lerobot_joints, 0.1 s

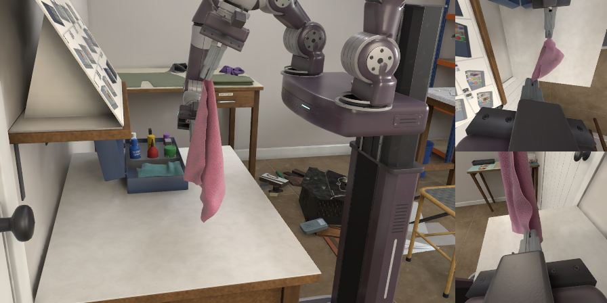R joints -6 42 35 95 -79 -63 1, 431 47 201, 13 90 -42, 99 -9 13, 2. L joints -6 -6 18 117 0 29 -100, 427 150 398, 38 -4 -93, -89 26 -37, 2. Torso joints 797. Base. Camera 612 1099 574, -23 -91 -35, -97 23 3
{"right_j1.pos": -6.1, "right_j2.pos": 42.3, "right_j3.pos": 34.8, "right_j4.pos": 94.7, "right_j5.pos": -79.4, "right_j6.pos": -63.1, "right_j7.pos": 0.8, "right_grip.pos": 2, "left_j1.pos": -6.1, "left_j2.pos": -6.0, "left_j3.pos": 17.6, "left_j4.pos": 116.8, "left_j5.pos": 0.1, "left_j6.pos": 29.3, "left_j7.pos": -99.5, "left_grip.pos": 2, "t1.pos": 796.6, "forward.pos": 0.0, "left.pos": 0.0, "turn_left.pos": 0.0}

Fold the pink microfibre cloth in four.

{"right_j1.pos": -8.4, "right_j2.pos": 35.4, "right_j3.pos": 38.1, "right_j4.pos": 100.2, "right_j5.pos": -69.8, "right_j6.pos": -58.4, "right_j7.pos": -6.7, "right_grip.pos": 0, "left_j1.pos": -5.2, "left_j2.pos": -5.9, "left_j3.pos": 18.1, "left_j4.pos": 117.4, "left_j5.pos": -0.5, "left_j6.pos": 29.1, "left_j7.pos": -98.2, "left_grip.pos": 0, "t1.pos": 796.6, "forward.pos": -0.2, "left.pos": -0.1, "turn_left.pos": 0.0}
